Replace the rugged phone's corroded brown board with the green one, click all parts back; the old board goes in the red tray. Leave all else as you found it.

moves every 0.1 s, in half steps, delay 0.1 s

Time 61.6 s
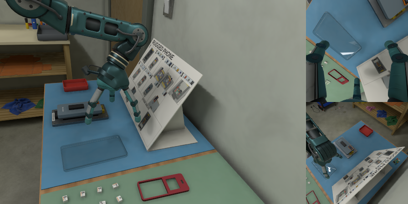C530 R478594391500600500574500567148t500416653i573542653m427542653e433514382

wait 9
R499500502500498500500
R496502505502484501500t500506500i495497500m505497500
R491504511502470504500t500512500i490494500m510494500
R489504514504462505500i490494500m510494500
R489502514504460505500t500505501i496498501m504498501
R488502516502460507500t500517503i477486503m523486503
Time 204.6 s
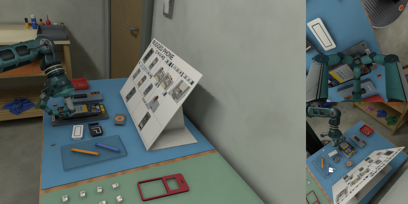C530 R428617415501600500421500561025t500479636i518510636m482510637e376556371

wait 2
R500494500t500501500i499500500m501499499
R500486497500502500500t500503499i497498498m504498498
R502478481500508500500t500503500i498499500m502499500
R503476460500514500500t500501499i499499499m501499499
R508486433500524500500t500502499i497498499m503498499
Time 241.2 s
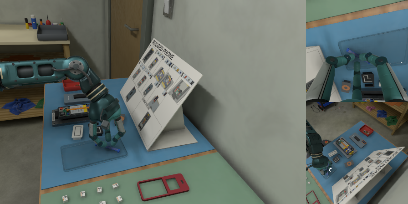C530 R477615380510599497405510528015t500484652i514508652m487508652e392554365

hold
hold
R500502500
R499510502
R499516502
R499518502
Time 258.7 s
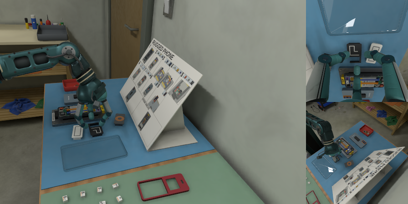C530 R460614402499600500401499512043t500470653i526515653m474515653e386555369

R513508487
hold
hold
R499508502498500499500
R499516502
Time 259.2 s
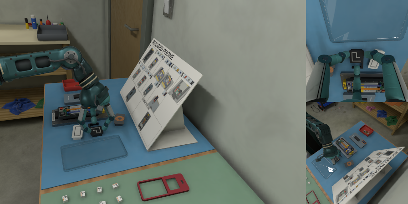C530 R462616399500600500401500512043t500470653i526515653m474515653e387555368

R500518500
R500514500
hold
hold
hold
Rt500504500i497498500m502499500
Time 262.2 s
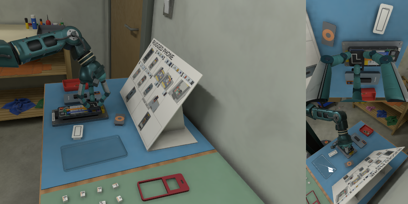C530 R454608426500600499401501514037t500474653i524514653m477513653e390551381

R501510498502500501500
R501520498
R501520498
R500512500
R500506500
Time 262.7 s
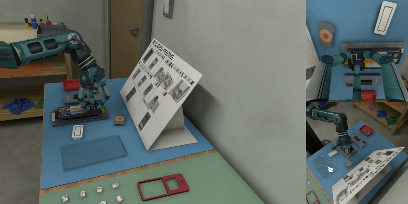C530 R454611426500600500401500514037t500474653i524514653m477513653e390551381

R500506500
hold
hold
R500508500
R500514500
R500518500
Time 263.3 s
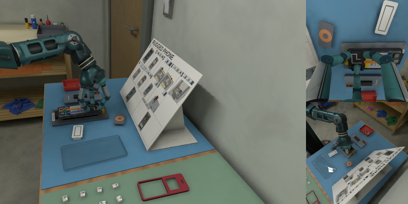C530 R454612426500600500401500514037t500474653i524514653m477513653e391551381

R498524499
R500528500
R500530500
R501522498
R501512498
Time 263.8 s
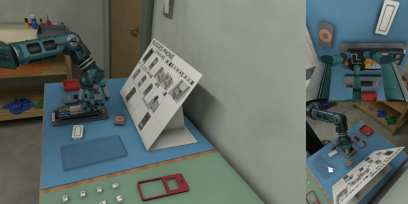C530 R454612426501600501401501514037t500474653i524514653m477513652e391551381

R501504498
R500498500
hold
hold
R501498498
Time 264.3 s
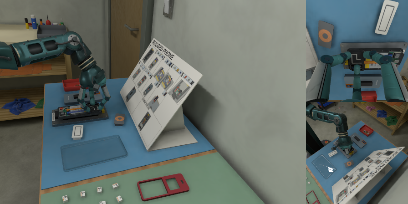C530 R454612426500600500401500514037t500474653i524514653m477513653e390551381

Rt500506498i493496497m507496498
Rt500499499i499499498m500500499
Rt500495500i503502499m496502500
Rt500494500i504502499m495503500
R500498500t500495500i504503500m495503500
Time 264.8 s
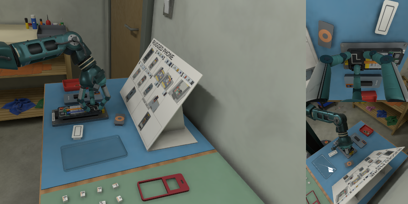C530 R454612426500600500401500514038t500473652i524514652m476514652e390551381

Rm498501500
Ri501501500
hold
hold
R512488497500496500500t500498500i501501500m498501500
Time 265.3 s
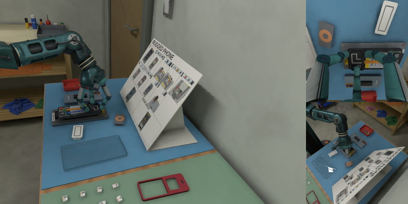C530 R454611426500600500401500514048t500468652i528516652m472516653e391551381

R529478492498492499500
R558480486500486497500t500499500
R580496481501482496500
R584518479501482496500
R573532480501484496500
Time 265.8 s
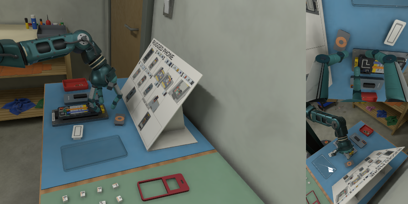C530 R469610422502600500400502502051t500466652i529517652m471517653e398548382

R554532486501488496500
R537524491501492496500
R518514496
hold
hold
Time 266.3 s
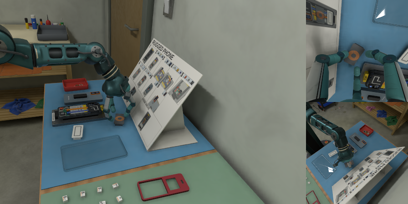C530 R477615420504600500400504495051t500466652i529517652m471517653e404545382

hold
R500510500
R499518502
R499520502
R500514500
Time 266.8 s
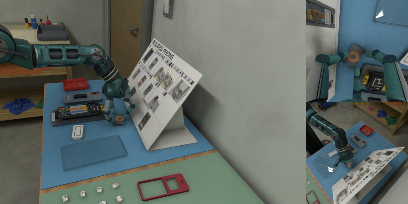C530 R477617420504600500400504496051t500466652i529517652m471517653e404545383

R500508500
hold
hold
hold
Rt500505500i495497500m505497500
Rt500511500i491495500m509495500
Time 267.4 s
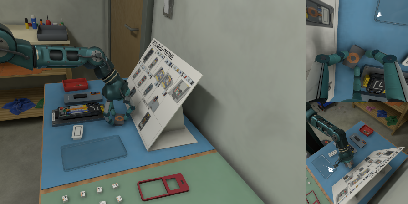C530 R477619420504600500400504496049t500467652i528516652m471517653e405544383

Rt500503499i495497499m505497499
Rt500507498i491495497m509495497
Rt500507497i489494496m510494496
Rt500509498m510494497
Ri491495497m509495497
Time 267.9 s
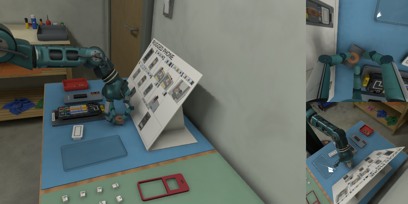C530 R477619420505600500400505496035t500472652i522513652m479512652e405544383

hold
hold
R500498500
R500492500
R490478500500498500500
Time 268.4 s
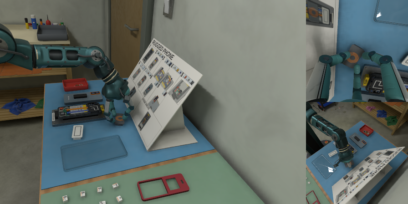C530 R477618420504600500400504496034t500472653i520512652m480512652e404545383

R476464502500492500500
R452452501500486500500
R433446502500480500500
R415456503500476500500
R406470504501474498500
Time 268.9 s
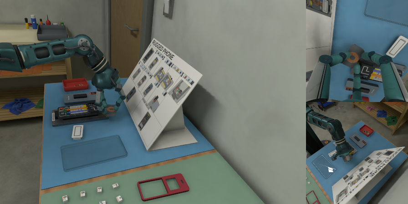C530 R466608421505600501401505485033t500471653i520511651m480512652e395550378

R401490505501472498500
R402500503498474499500
R412508503500478500500
R430512502500484500500
R450516502500490500500
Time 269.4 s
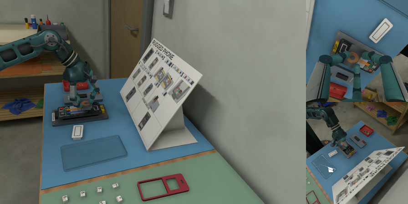C530 R443606422507600502407507464033t500471653i520511651m480512652e378557368

R469516501499494502500
R486510502
hold
hold
hold
R498510499502502497500
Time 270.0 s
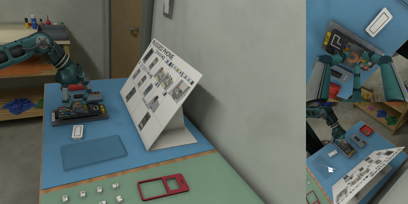C530 R437609422506600502408506460033t500471653i520511651m480512652e374558365

R497520500504504495500
R496520499
R500512500
R500508500
R500506500
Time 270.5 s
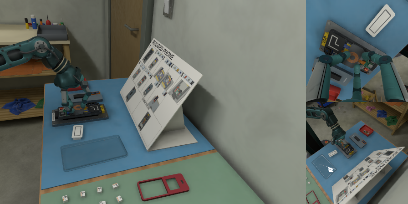C530 R437612422508600503408509462033t500471653i520511651m480511651e373558363

R500504500
hold
hold
R500500500500500500500
hold
hold
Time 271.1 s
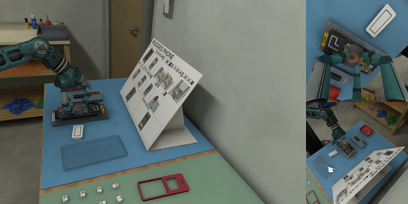C530 R437612422509600504408509462033t500471653i520511651m480511651e372558363

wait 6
Rt500506498i498499499m502499499
Rt500499498i505503500m495503500
Rt500495499i509505501m491505501
Ri510506501m490506501
Ri508505501m493504501
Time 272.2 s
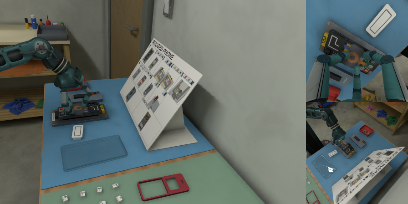C530 R437612422508600504408509462046t500468652i526515652m474515652e372558363

Ri503502501
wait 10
Rm500500501
hold
hold
hold
hold
hold
hold
hold
R500494500m499501500
R502486501
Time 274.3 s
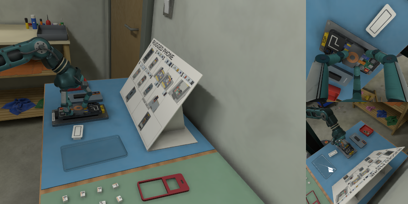C530 R437612422508600504408509462051t500466652i530517653m471517653e372558363

R516486509499500502500
R529490517m500500499
R534498521499500502500m501500500
R529506517499500502500
R517508511
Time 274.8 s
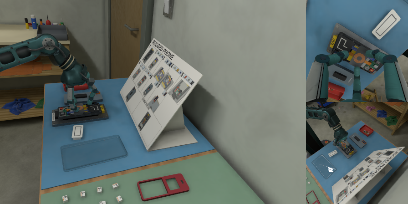C530 R442610425507600503408508462051t500466652i530517653m471517652e376557367

R505508504
R500508500
R500512500
R500516500
R500520500
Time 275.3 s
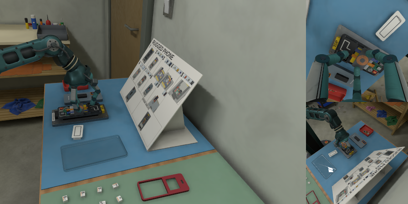C530 R443611426507600503408508462051t500466652i530517652m471517652e379556369

R500524500i499499500
R500528500
R498530499
R500530500
R500522500
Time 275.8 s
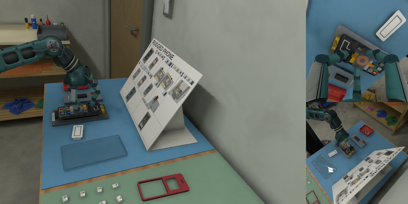C530 R443611426507600503408507462052t500466652i530517651m471517651e379556370

R500510500i498499502
R500498500
R498490499500500500500
R498488499i498499501
R498492499i500500499
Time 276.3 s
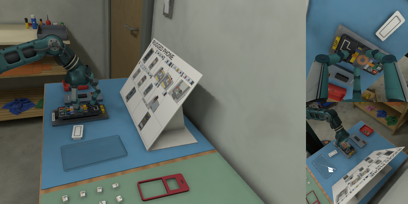C530 R443610426506600503408506462050t500466652i528516653m471517653e379556369

hold
hold
hold
hold
hold
